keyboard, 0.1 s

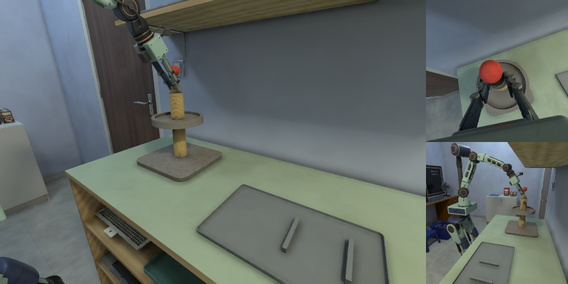R -159 53 810, 37 83 43, 76 1 -65, 39. Base. Camera 1232, 0 35 94, 100 1 0

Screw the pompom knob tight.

> w1 e8 x9
